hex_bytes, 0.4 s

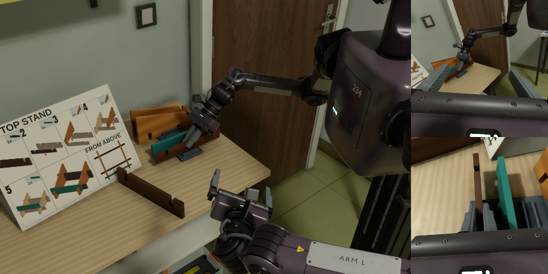R -60 849 1118, -59 68 -43, -58 0 81, 12. L 84 624 668, 13 11 99, 94 32 -16, 110. Base. Camera 904, 0 59 81, 100 0 0

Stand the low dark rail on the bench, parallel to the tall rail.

A3D75268E6517D99A2FFF800800800800800800000800800800
